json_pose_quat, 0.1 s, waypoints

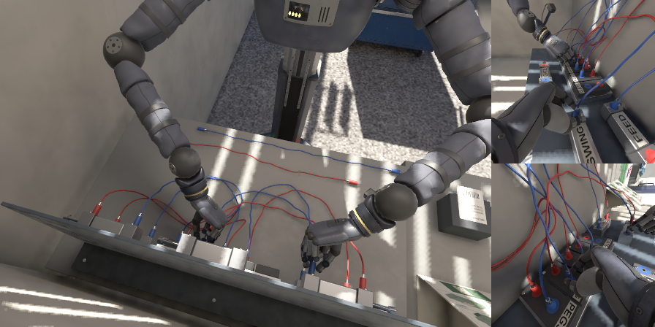R 643 -148 118, 73 -18 -66, -2 96 -29, 4, tips 17 34 124, 16 62 126, 7 45 62, -10 43 56, -22 41 51. L 650 127 197, 74 -6 -67, 8 100 0, 5, tips 17 -34 124, 17 -62 126, 7 -45 63, -10 -43 56, -22 -42 51. Base. Camera 779 11 848, -46 -13 -88, -24 97 -1
{"right": {"position": [0.643, -0.148, 0.118], "rotation": [0.394, -0.069, 0.907, -0.131], "gripper": 0.004, "thumb": [0.017, 0.034, 0.124], "index": [0.016, 0.062, 0.126], "middle": [0.007, 0.045, 0.062], "ring": [-0.010, 0.043, 0.056], "little": [-0.022, 0.041, 0.051]}, "left": {"position": [0.650, 0.127, 0.197], "rotation": [0.406, 0.035, 0.913, -0.015], "gripper": 0.005, "thumb": [0.017, -0.034, 0.124], "index": [0.017, -0.062, 0.126], "middle": [0.007, -0.045, 0.063], "ring": [-0.010, -0.043, 0.056], "little": [-0.022, -0.042, 0.051]}, "base": [0.000, 0.000, 0.000]}

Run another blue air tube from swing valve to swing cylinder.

{"right": {"position": [0.641, -0.148, 0.117], "rotation": [0.397, -0.067, 0.906, -0.133], "gripper": 0.007, "thumb": [0.017, 0.032, 0.124], "index": [0.015, 0.062, 0.126], "ring": [-0.010, 0.043, 0.057], "little": [-0.021, 0.041, 0.052]}, "left": {"position": [0.647, 0.126, 0.196], "rotation": [0.407, 0.031, 0.913, -0.014], "gripper": 0.011, "thumb": [0.016, -0.029, 0.124], "index": [0.016, -0.065, 0.126], "middle": [0.007, -0.044, 0.067], "ring": [-0.010, -0.043, 0.059], "little": [-0.021, -0.040, 0.053]}, "base": [-0.001, 0.000, 0.000]}
